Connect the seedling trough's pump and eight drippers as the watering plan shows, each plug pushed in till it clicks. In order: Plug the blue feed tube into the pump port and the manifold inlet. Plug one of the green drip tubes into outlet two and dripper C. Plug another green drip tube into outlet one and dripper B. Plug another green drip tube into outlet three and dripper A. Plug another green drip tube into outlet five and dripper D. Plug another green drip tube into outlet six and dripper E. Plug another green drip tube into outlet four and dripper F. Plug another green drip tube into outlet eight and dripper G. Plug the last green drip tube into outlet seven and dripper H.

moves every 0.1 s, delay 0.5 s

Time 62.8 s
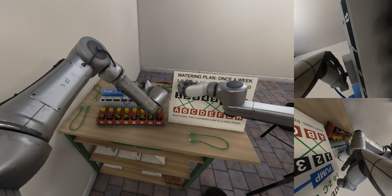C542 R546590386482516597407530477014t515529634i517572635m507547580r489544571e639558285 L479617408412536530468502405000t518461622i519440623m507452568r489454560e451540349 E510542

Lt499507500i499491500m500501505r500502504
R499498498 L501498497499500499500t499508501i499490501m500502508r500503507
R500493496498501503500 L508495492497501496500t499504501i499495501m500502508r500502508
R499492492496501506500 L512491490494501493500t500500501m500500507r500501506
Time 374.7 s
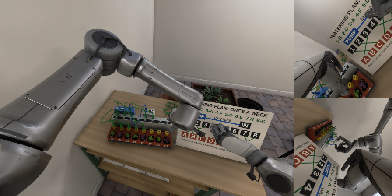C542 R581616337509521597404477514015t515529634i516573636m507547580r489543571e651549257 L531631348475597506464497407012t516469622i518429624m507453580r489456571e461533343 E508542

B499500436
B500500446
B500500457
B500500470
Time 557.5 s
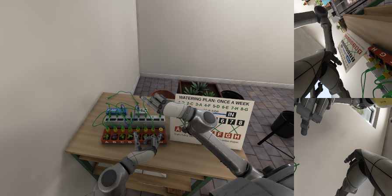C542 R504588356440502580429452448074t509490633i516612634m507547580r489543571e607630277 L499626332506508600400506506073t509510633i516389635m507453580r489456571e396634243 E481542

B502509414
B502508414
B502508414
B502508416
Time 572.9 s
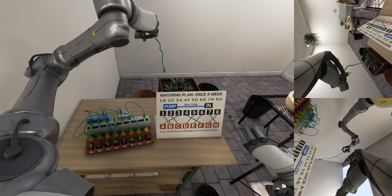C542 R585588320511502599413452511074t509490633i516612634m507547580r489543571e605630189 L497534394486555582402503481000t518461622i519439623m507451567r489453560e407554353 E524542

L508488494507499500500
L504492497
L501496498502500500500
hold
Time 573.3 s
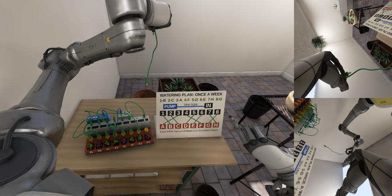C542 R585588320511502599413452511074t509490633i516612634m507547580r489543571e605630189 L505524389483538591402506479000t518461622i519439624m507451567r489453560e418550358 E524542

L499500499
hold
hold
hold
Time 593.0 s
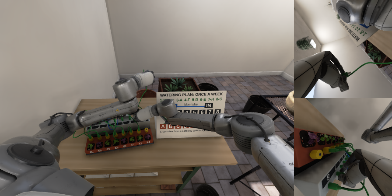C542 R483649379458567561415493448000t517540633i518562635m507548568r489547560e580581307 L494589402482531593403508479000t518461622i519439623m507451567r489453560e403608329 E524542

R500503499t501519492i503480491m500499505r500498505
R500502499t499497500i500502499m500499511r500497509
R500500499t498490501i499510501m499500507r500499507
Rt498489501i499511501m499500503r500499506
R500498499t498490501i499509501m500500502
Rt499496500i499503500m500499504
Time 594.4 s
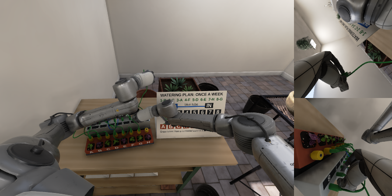C542 R484648377458568560415493448013t515531634i516573636m507547580r489544571e581581306 L494590401482531593403508479000t518461622i519439623m507451567r489453560e403608328 E524542

R542476473 L502525478501494500500
R540480473500500500500 L503531476501493500500t503484493i503514492
R537486473501502500500 L504535473500493500500t503481492i503516491
R533494477501504501500 L505539470500492500500t504479490i503519488
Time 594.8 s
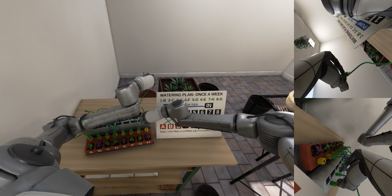C542 R497641370458567561414493449016t515528635i516573636m507547580r489544571e596575302 L494593398478531592404507474000t518461622i519439623m507451567r489453560e405611327 E524542

R529502484501505502500 L506541468499492500500t504476488i502522486
R528507488500505503500 L505542467498491500500t504474486i503524484e516524468
R528509489499505504500 L505541467498491501500t505472485i505525483e516521470
R527509488499504504500 L504541467498491502500t505472485e515519470
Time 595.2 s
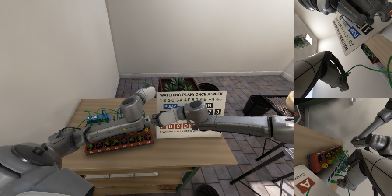C542 R513633359459567562414494449015t515529635i516573636m507547580r489544571e614566294 L494605390470531590406507466000t518460622i521439623m507451567r489453560e409621319 E524542

R525508484499503503500 L504541469497492502500t505472485
R520505484498502502500 L503538474496493502500
R512504485 L501535480497494502500
R505501489 L500530486498496502500
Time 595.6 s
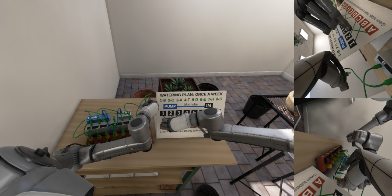C542 R526634353462566565411491456015t515529635i516573636m507547580r489544571e626568283 L496622377460533585411507455000t518460622i520439623m507451567r489453560e415633306 E524542

R501498493499500500500 L499525492498497501500
R499496497 L499517496
Lt504477488i504520488
L500501499t503482492i503516492m500500498r500499499
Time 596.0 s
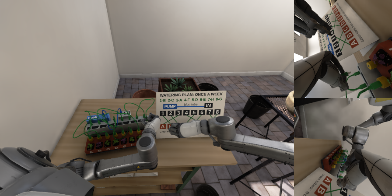C542 R535637348461565565409487460015t515529635i516573636m507547580r489544571e632573272 L497639365450535579416502446000t518460622i519439623m507451567r489453560e420640294 E524542

Lt503488494i502510495
Lt503488495m500500499r500500499
Lm500500501r500501500
hold
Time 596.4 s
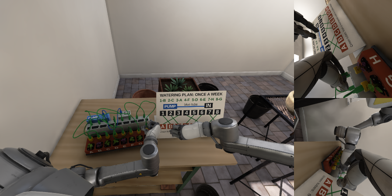C542 R536636346461566564409486460015t515529635i516573636m507547580r489544571e634573270 L497648362446535577418500442000t518460622i519439623m507451567r489453560e422642288 E524542

L498499500
R499500499
hold
hold
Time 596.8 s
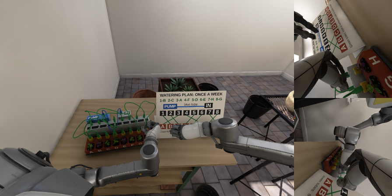C542 R536636346461566564409486460015t515529635i516573636m507547580r489544571e634572270 L497648362446536577418500443000t518461622i520439623m507451566r489453559e422642288 E524542

R499499499
L500500499
L500502499503500500500
L500503498506500500500e497499503
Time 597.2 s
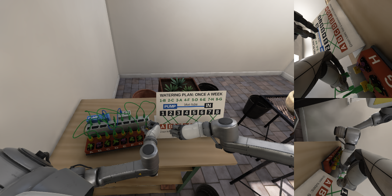C542 R536637346461566564409486460015t515529635i516573636m507547580r489544571e634572270 L497648362446536577418500443000t518461622i520439623m507451567r489453559e421642288 E524542

L499504497507500500500
L499504497507500500500t503486493i502512494m500501501r500500501
L499504498t503486494i501511495
L500504499t503487494i501510495
L500504499
L500504499
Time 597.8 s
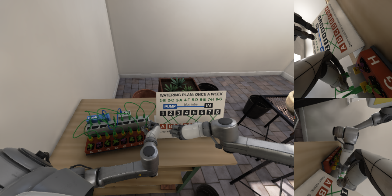C542 R536637346461566564409486460015t515529635i516573636m507547580r489544571e634573270 L497649362446532578418502443000t518461622i520439623m507451567r489453559e421642288 E524542

L499504499
L499504499
L499503500t503486494i502512494
Lt503483492i503515492
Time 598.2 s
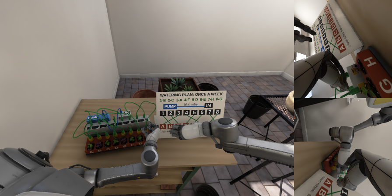C542 R536636346461566564409486460015t515529635i516573636m507547580r489544571e634572270 L497651362446528580418506443000t518461622i519439623m507452568r489453560e420641288 E524542

L499502500t504480490i504517490
Lt504477489i504520489
Lt504473486i505523485
L499503500t505472485i506525484
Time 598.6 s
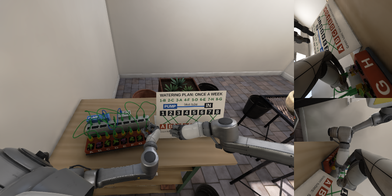C542 R536636346461566564409486460015t515529635i516573636m507547580r489544571e634572270 L497652362446527580418506443000t518461622i519439623m507452568r489453560e420641287 E524542

L499504501t505471484i506526483
L499506501t505471484
L499507501
L499509501t505470484
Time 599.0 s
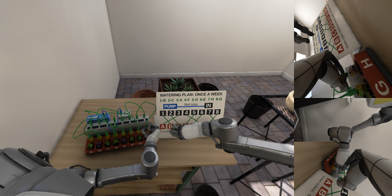C542 R536636346461566564409486460015t515529635i516573636m507547580r489544571e634573270 L497653362447528580418506443000t518460622i519439623m507452568r489453560e420642287 E524542

L499509501t505470484i506525484
L499506501t505470484
Lt503471485i506526481
Lt503471485
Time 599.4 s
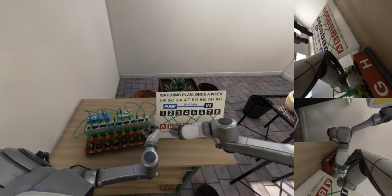C542 R536636346461566564409486460015t515529635i516573636m507547580r489544571e634573271 L497653362446527580418506443000t518461622i519439623m507452568r489453560e420642288 E524542

Lt503471485
Lt502477490i504521487
L498504501t501492497i502507496
L498503501t500500501i500499500
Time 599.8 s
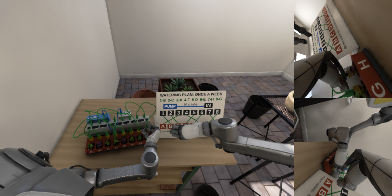C542 R536636346461566564409486460015t515529635i516573636m507547580r489544571e634573271 L497654362446527580418506443000t518461622i519440623m507452568r489453560e420642288 E524542

L498502501t500501500i499499500
L498500501i499499500
Lt500501499i500499500
Lt500502500i500496501
Lt499506500i499491501m500501504r500501503
L499499499t498508500i498490500m500502507r500501506
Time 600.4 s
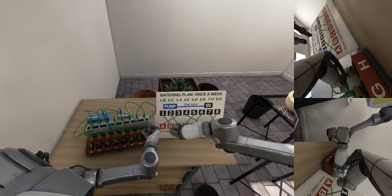C542 R536636346461566564409486460015t515529635i516573636m507547580r489544571e634573271 L497655362447528580418506443001t518462622i520439623m507452568r489453560e420642288 E524542

L502493493501500500500t499505500i499494500m500502508r500501506
L505485486502500499500t500501500i500499500m499500507r500501506
L506475481504499499500m499499505r500502505
L504467479505498499500i500501500e508503496
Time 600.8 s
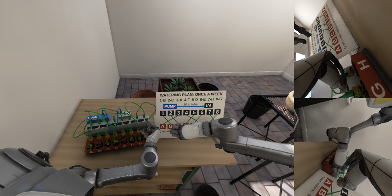C542 R536636346461566564409486460015t515529635i516573636m507547580r489544571e634572270 L497655362446528580418506443004t517464622i519436623m507452568r489453560e420642287 E524542

L501461479507498499500m500500502r500501502e508503498
L498457480508497499500e508503498
L496454482508496499500e511503498
L494452484507495499500e514502500
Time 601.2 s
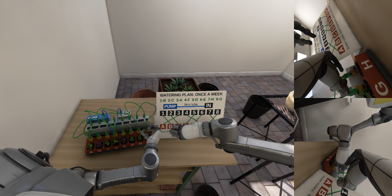C542 R536636346461566564409486460015t515529635i516573636m507547580r489544571e634572270 L498651359447527580418507443013t516470622i518429623m507454577r489455568e421642286 E524542

L493454487507494500500
L492456490506494500500
L492461494504494500500
L492467497503495501500
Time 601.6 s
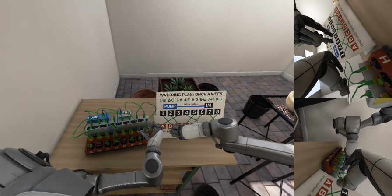C542 R536636346461566564409486460015t515529635i516573636m507547580r489544571e634572270 L498634351445520581420514442012t516470622i518429624m507453580r489457571e423643284 E524542

L493474500503495501500e514500510
L494480501502496501500e511499511
L496488501
hold
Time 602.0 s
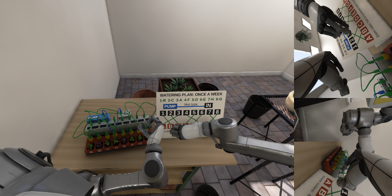C542 R536636346461566564409486460015t515529635i516573636m507547580r489544571e634572270 L495616346439515578424520437012t516470622i518429624m507454580r489457571e429644284 E524542

hold
hold
hold
hold
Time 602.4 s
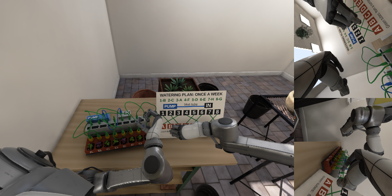C542 R536636346461566564409486460015t515529635i516573636m507547580r489544571e634572270 L493606346435512575428520434012t516470622i518429624m507454580r489457571e434645286 E524542

hold
hold
hold
hold
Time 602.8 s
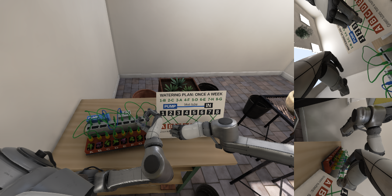C542 R536636346461566564409486460015t515529635i516573636m507547580r489544571e634572270 L493605346434512575428520434012t516470622i518429624m507454580r489457571e435645287 E524542

hold
hold
hold
hold
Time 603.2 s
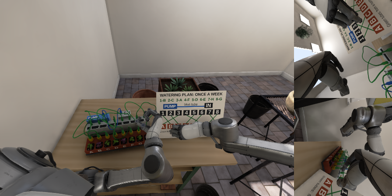C542 R536636346461566564409486460015t515529635i516573636m507547580r489544571e634572270 L493605346434512575428520434012t516470622i518429624m507454580r489457571e435645287 E524542

done
